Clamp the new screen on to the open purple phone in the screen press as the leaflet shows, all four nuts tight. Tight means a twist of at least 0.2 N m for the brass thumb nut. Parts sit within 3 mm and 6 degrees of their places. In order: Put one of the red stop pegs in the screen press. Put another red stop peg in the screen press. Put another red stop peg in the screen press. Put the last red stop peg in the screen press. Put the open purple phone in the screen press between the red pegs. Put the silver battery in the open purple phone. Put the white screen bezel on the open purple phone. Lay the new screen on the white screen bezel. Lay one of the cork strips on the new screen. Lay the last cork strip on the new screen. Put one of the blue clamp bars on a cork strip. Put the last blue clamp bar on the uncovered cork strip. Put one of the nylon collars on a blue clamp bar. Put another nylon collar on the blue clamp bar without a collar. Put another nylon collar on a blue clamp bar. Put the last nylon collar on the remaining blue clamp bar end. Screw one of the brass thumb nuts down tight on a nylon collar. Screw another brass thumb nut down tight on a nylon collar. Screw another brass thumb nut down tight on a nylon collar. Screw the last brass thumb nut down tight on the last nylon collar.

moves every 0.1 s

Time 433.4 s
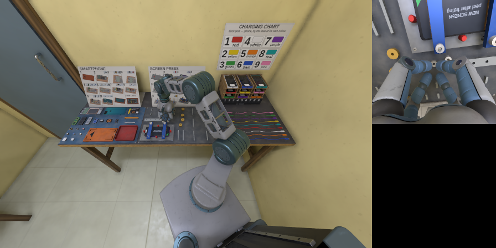C552 R467667397500600500439500579018t500482657i518500657m500519657r481500657e512571350 E473552

R500508500
R500514500
R500517500
R500515500
R500510500
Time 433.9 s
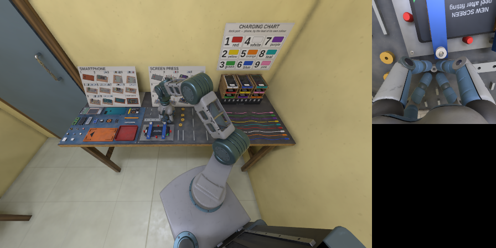C552 R467674397500600500439500579018t500482657i518500657m500519657r481500657e510573351 E473552

R500505500
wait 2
Rt500503500i497500500m500497500r503500500
Rt500502499i496500498m500496498r504500498
Rt500502499i495500498r504500498
Rt500502499i496500498m500497499r504500499
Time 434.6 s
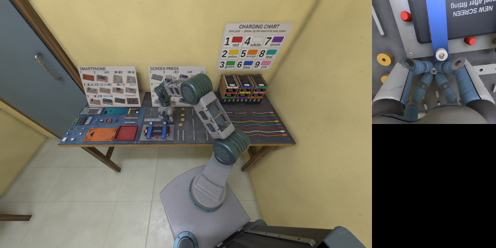C552 R467675397500600500439500579013t500484656i515500656m500516656r484500656e510574352 E473552

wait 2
Rr502500499
hold
Rm500498499
hold
Rt500501500i499500500m500499500r501500500
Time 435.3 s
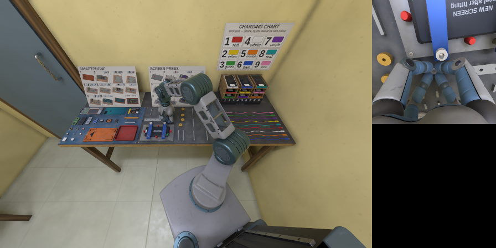C552 R467675397500600500439500579012t500484656i515500656m500515656r485500656e510574352 E473552

Rt500499500i501500500m500501500r499500500
R500501500
Rm500501500
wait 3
Rt500501500i498500499m500498499r503500499
R500501500
hold
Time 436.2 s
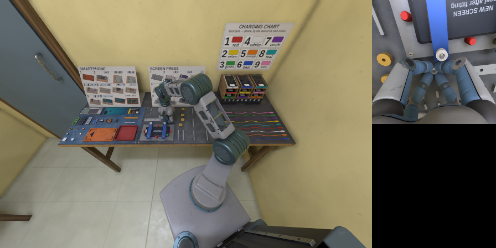C551 R467675397500600500439500579013t500484656i516500656m500516656r485500656e510574352 E473552

hold
R499493500i498500499
R499482500
R500464500
R500454496
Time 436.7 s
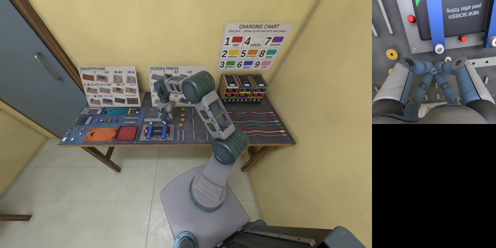C552 R467665397499600500439499579012t500484657i516500656m500516656r485500656e512570350 E473552

R498465476e511483479
R496484454
R495495441
R494499438
R494500439
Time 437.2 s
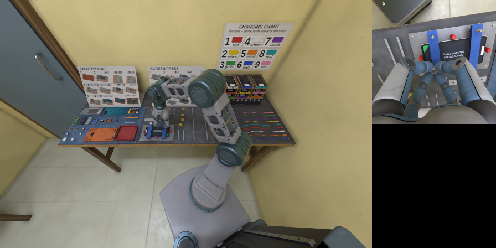C552 R465658371500600501439499579012t500484657i515500656m500516656r485500656e517561335 E473552

R495501445
R497506464
R498510484
R499508496
hold
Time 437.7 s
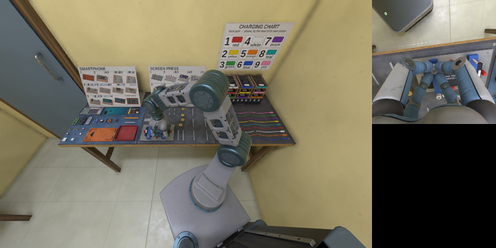C552 R464661358500600500439500579012t500484657i515500656m500516656r485500656e518558328 E473552

hold
R500500500
hold
R500501500
R500502500i498500500
R500503500
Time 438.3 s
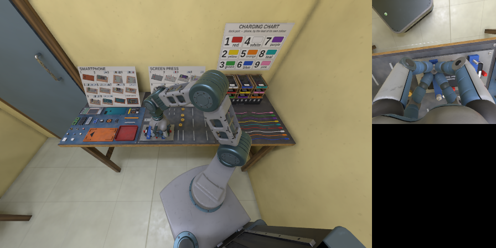C552 R464661358500600500439500579012t500484657i515500656m500516656r485500656e518559328 E473552

R500504500
R500505500i498500499
R500505500
R500505500
R500505500
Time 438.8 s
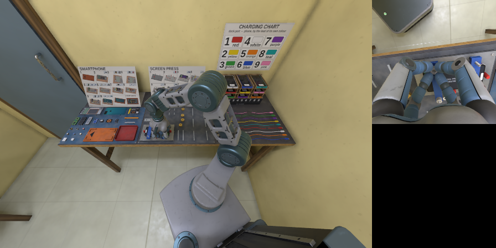C552 R464664358500600500439500579012t500484657i515500656m500515656r485500656e517559329 E473552

R500505500
R500504500
hold
R500501500
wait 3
Ri499500500m500499500r501500500
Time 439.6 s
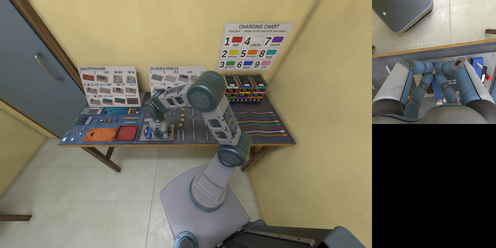C552 R464666358500600500439500579012t500484657i515500656m500515656r485500656e516560329 E473552

Rt500499500i501500500m500501500r499500500
Rt500498500i502500500m500502500r498500500
Rt500498500m500502500
Rm500501500
Rt500498501i502500501m500502501r498500501
R500499500i503500501m500502501r498500501
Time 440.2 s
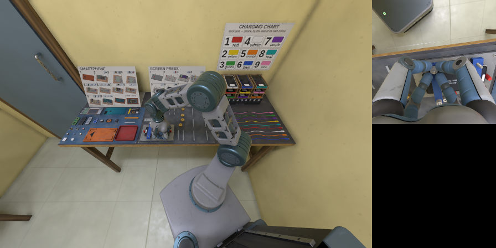C552 R464666358500600500439500579017t500481657i518500657m500518656r482500657e516560329 E473552

R500498500m500503501r497500501
R500495500t500499500
R500491500
R500488500i501500500
R500489500
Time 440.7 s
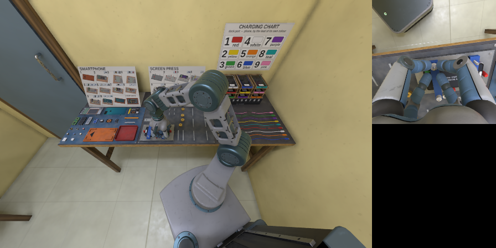C552 R464662358500600500439500579021t500480657i520500657m500520657r480500658e517559328 E473552

R500493500
hold
hold
hold
Rt500486500i502500500m500507499r498500500
Rt500478504
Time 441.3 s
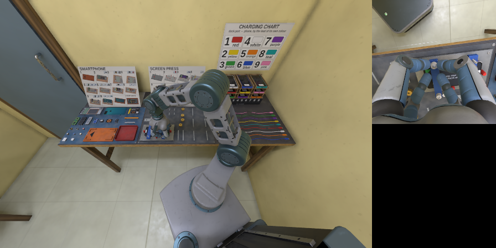C552 R464660358500600500439500579032t500472658i521500657m500523657r479500658e518558328 E473552

Rt500468506m500508499
Rt500467503m500510501
Rt500467500m500512501
Rt500467495m500512501
Rt500467492m500512501
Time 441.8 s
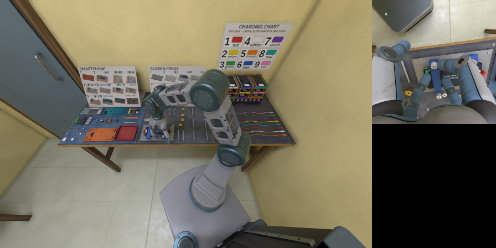C552 R464660358500600500439500579092t500425661i522500657m500537657r478500658e518558328 E473552

Rt500468488m500512500
Rt500469485m500511500
Rt500474484m500508500
Rt500481486
Rt500489491
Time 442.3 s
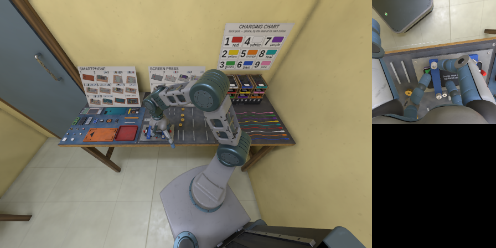C552 R464660358500600500439500579152t500379640i522500657m500551658r478500658e518558328 E473552

R500499501
R499497506500501500500e501503501
R498496515500503500500e498505506
R496497530500506500500e494507514
R494499544500509500500e488512523
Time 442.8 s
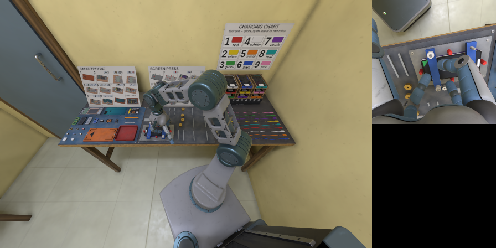C551 R462659367500600500444500583156t500376637i522500657m500551658r478500658e517560331 E473552

R492500553500510500500
R492502555501511500500
R493509552501511500500
R494515545501509500500
R496517530501506500500
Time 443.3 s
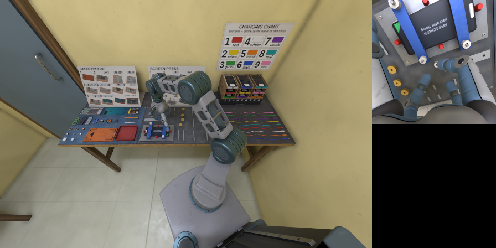C552 R459662392500600499459501591156t500376637i522500657m500551658r478500658e508569347 E473552

R498516514
R499510504501501501500
hold
hold
hold
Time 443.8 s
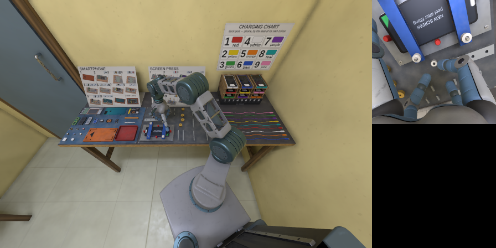C552 R458667395500600500461500592156t500376637i522500657m500551658r478500658e506572350 E473552

hold
R500503500
R500508500
R500514500
R500517501
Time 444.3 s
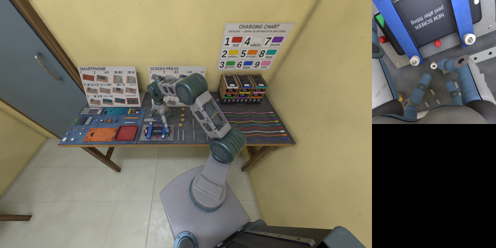C552 R458670395500600500461500592156t500376637i522500657m500551658r478500658e505573351 E473552

R500515500
R500510500
R500505499
R500502500
hold
hold
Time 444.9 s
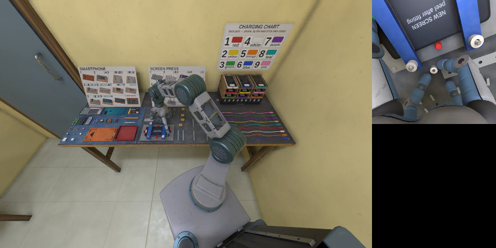C552 R458675395500600500461500592156t500376637i522500657m500551658r478500658e504575352 E473552

Ri498500500r502500500
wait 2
Ri498500500r502500500
hold
Ri498500500r502500500
Ri498500500r502500500
hold
Ri498500500r502500500
Ri498500500r502500500
hold
Ri498500500r502500500
Ri498500500r502500500
hold
Ri498500500r502500500
R502500501
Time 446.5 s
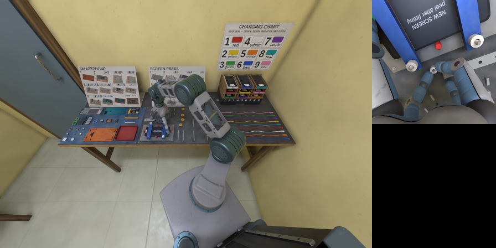C552 R458675396500600500461500592156t500376637i515500658m500551658r485500658e504575352 E473552

R505500502e504502500
R508500503i498500500r503500500e506502500
R510500503r503500499e507501500
R509500503i497500499
R506500503i496500498
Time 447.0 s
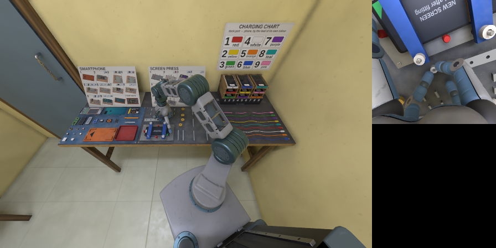C551 R462674397500600500461500592156t500376637i515500658m500551658r486500658e507575352 E473552

R503500502r501500499
hold
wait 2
Ri502500500r498500500
hold
Rr498500500
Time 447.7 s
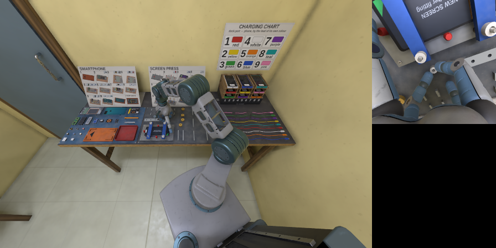C552 R463674397500600500461500592156t500376637i516500658m500551658r484500658e508575352 E473552

Ri502500500r498500500
Ri502500500
Rr498500500
Ri502500500
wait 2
R500494500
R500487500
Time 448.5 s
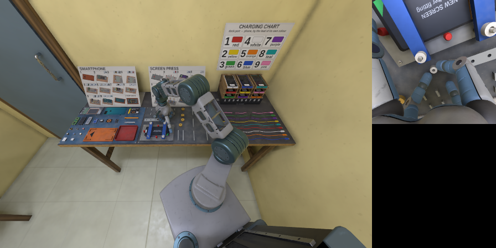C552 R463674397500600500461500592156t500376637i519500658m500551658r481500658e508575352 E473552

R500476499
R500469499i501500500
R500472500
R500482501r499500499
R500491501
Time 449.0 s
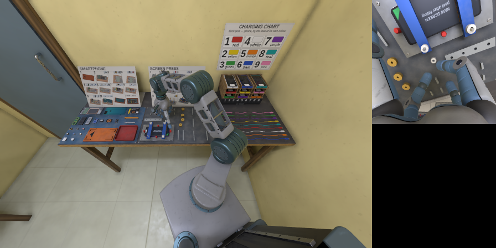C552 R463661397499600500461500592156t500376637i520500658m500551658r481500658e510569349 E473552

hold
hold
hold
R500500500500494500500t500536519m500488500
R500501500500487500500t500543520
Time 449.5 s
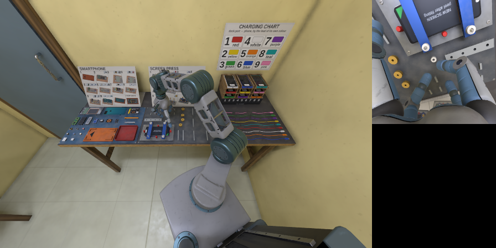C552 R463660397500600500456500590133t500394649i520500658m500546658r480500657e510569349 E473552

R500506500500478500500t500537515m500488500
R500511500500473500500t500521504m500487500
R500516500500479500500t500514501m500488500
R500517500500489500500t500512500m500487500
R500511500500496500500t500511500m500487500
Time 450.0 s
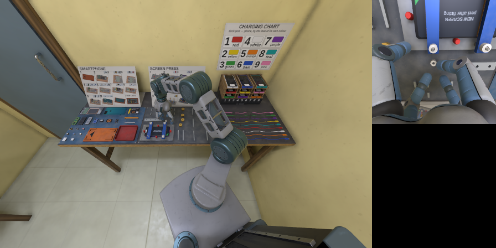C552 R463667397500600500429500570078t500430658i520500658m500528658r480500657e509571350 E473552

Rt500512500m500494500
Rt500512500m500495500
Rt500512500
Rt500512500
Rt500512500
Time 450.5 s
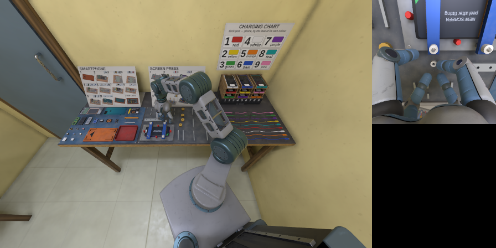C552 R463667397500600500429500570055t500447658i520500658m500521658r480500657e509572351 E473552

Rt500512500
Rt500512500
Rt500513500
Rt500513500
Rt500513500
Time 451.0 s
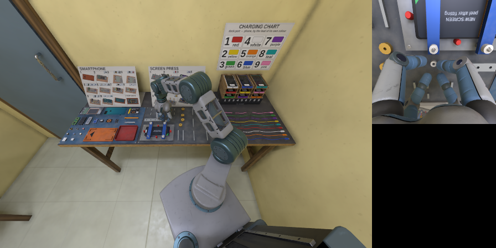C552 R463667397500600500429500570033t500469658i520500658m500521658r480500657e509572351 E473552

Rt500512500
Rt500504498i492500496m500491496r508500497
Rt500499500i501500500m500500499r500500501
Rt500503500m500501500r498500501
hold
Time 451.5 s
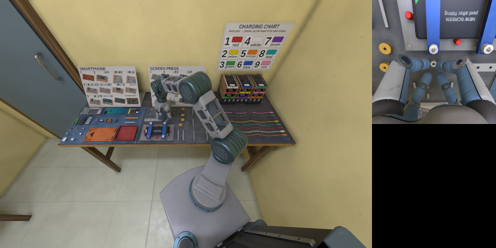C552 R463667397500600500429500570023t500477658i519500657m500519657r481500657e509572351 E473552

Rt500504500
hold
hold
R500504500
R500508500e500506501
R501514500
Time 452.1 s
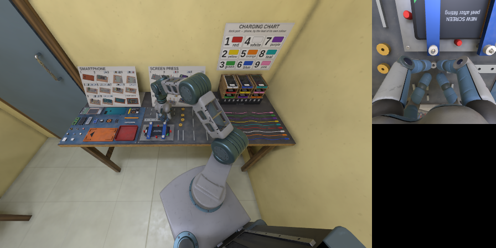C552 R463670397500600500429500570021t500480657i520500658m500520657r479500658e509573351 E473552

R501517500
R500515500
R500510500
R500505500
hold
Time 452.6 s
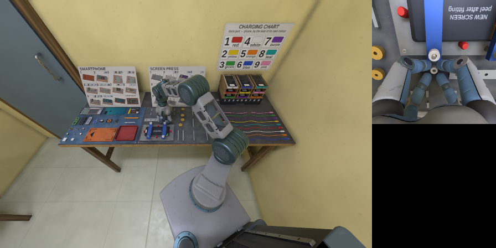C551 R463675398500600500429500570021t500480657i520500658m500520657r480500658e508576352 E473552

hold
Rt500505500i495500500m500496500r505500500
hold
Rt500501500i498500499m500499500r502500499
Rt500503498i494500497m500495498r507500497
hold
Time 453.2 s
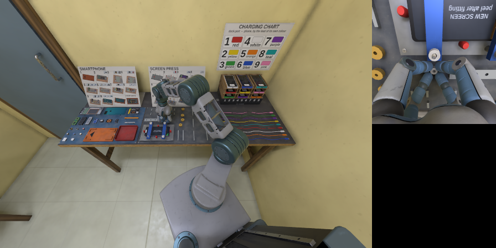C551 R463675398500600500429500570013t500484657i516500657m500516657r484500657e508576352 E473552

Rt500503499
Rr503500499
hold
hold
R500492500
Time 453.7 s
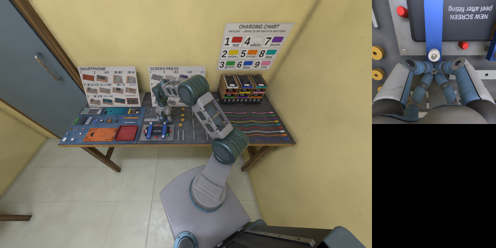C552 R463675397500600500429500570012t500485657i515500656m500515656r485500657e508576352 E473552

R500480500
R499461499r503500499
R496452493
R485465475t500498501i504500502m500504502r497500502
R485487475t500501500i499500500m500499500r501500500
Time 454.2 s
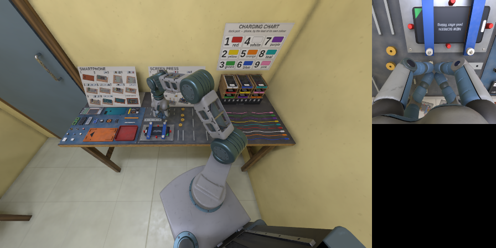C551 R459658391499600500429499570010t500485657i514500656m500514656r486500656e510568347 E473552

R492499487t500501500i499500500
hold
Rt500498501i502500501m500502501r497500501
Ri503500502
R501500502t500495501i506500502m500505502r494500502
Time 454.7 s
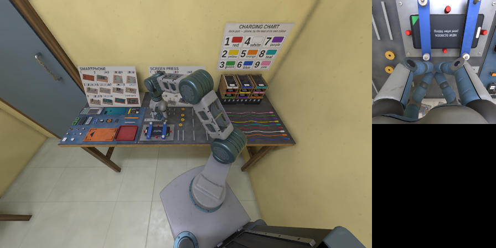C552 R459658390500600500429500570011t500485657i515500657m500515657r485500657e509567345 E473552

R505500507r496500501
R508504512
R511514518i501500500m500502500
R511522519r499500500
R507522511
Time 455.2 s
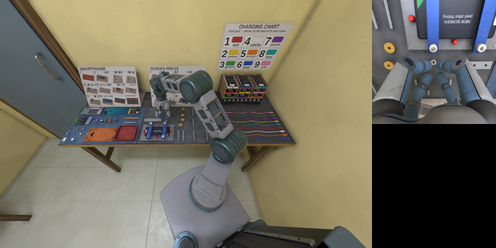C552 R463665397500600500429500570018t500481658i519500658m500519658r482500658e510570349 E473552

R503516504
R501508500
hold
hold
R499503500
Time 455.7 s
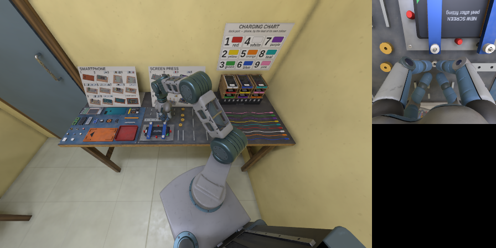C551 R463668398500600500429500570018t500481658i519500658m500519657r481500658e509571351 E473552

R499507500
R499513500
R499517500
R499516500
R500510500
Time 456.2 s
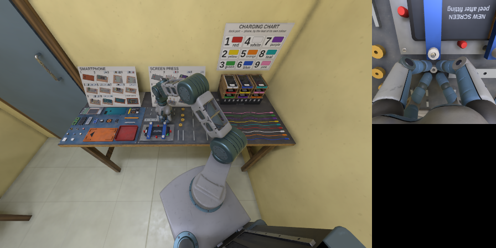C552 R463675398500600500429500570018t500481658i519500658m500519657r481500658e507574352 E473552

R500504500
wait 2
Rt500502499i497500499m500497499r503500499
Rt500503499i495500498m500495498r505500498
hold
Rt500502499
Ri497500499
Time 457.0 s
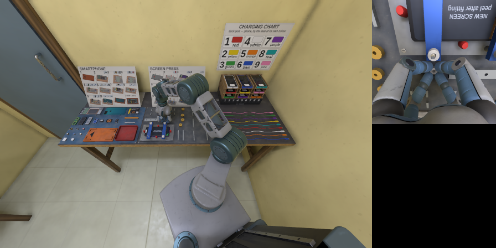C552 R463675398500600500429500570013t500484657i516500656m500515656r484500656e507575353 E473552

hold
Rm500498499r503500499
R500495500
R500487500
R500472499
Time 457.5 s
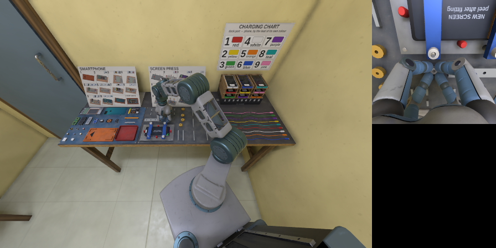C552 R463674398500600500429500570012t500484656i515500657m500515656r485500656e507573352 E473552

R499455498
R491457484e505483484
R477477461e496490479
R466495444
R463500440500500499500
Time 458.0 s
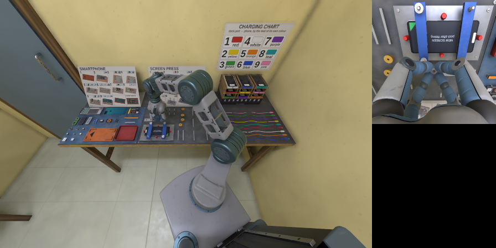C551 R455658384500600500429499570012t500484656i515500657m500515656r485500656e508566342 E473552

R464500441
R466500444t500501500
R474503456
R485509475
R495510490
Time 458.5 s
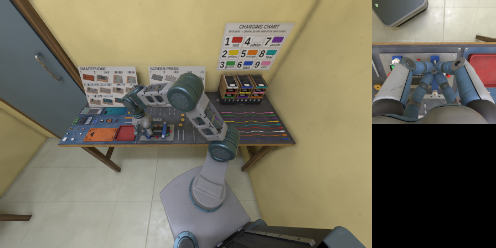C551 R440660359501600501429500570012t500484657i515500657m500515656r485500656e500564333 E473552

hold
R500501500
hold
hold
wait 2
R500500499
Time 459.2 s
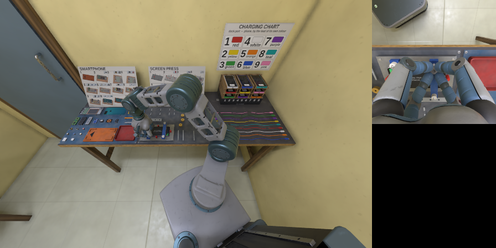C552 R440661358500600500429500570012t500484657i515500657m500515656r485500657e499564333 E473552

R500502498
R500503498
R500504500
R500505501
R500505500
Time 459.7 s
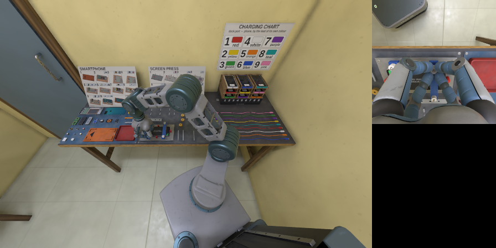C551 R439663358500600500429500570011t500484657i514500656m500514656r486500656e499565333 E473552

R500505500
R500505500t500501500m500499500
R500504500t500500501i501500501m500502501r499500501
Rt500501500i499500500m500499500r501500500
Ri498500500
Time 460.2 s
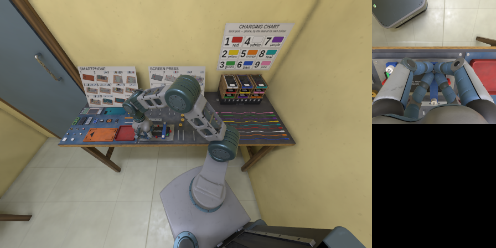C552 R439665358500600500429500570010t500485657i513500656m500514656r487500656e498566333 E473552

Ri498500499
Rt500496500i504500500m500504500r496500500
Rt500490500i511500501m500511501r489500501
Rt500487501i515500502m500514502r486500502
hold
hold
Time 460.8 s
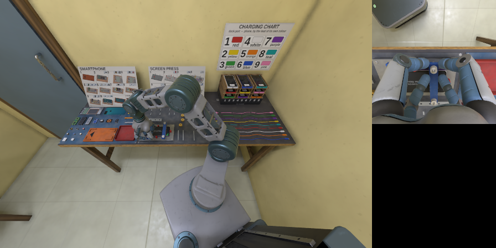C552 R439665358500600500429500570034t500473657i526500658m500526657r474500658e498566333 E473552

Rr497500500
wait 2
R500499500
R501497501500499500500
R504490503500497500500
R513484507500491500500
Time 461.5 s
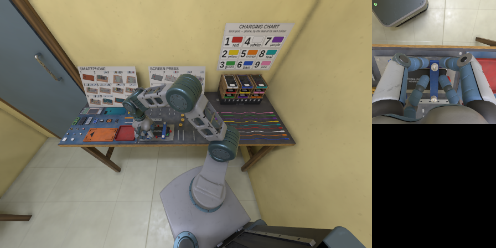C552 R440663358500600500428500569036t500472658i528500658m500528658r472500658e499565333 E473552

R530483517500478500500
R546486527500466500500
R557492533500459500500
R560498534500456500500
R561501535500455499500
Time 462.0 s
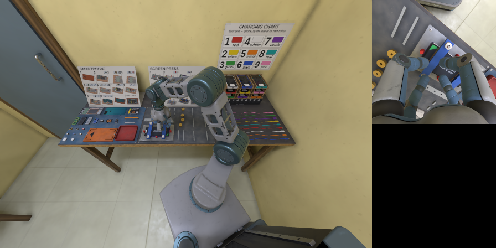C551 R464657372499600500401499515036t500472658i528500658m500528658r472500658e516559335 E473552

R560503535500455499500
R555511532500458500500e526504508
R546519527500465500500e520509509
R529522516500479499500
R512519507501491499500
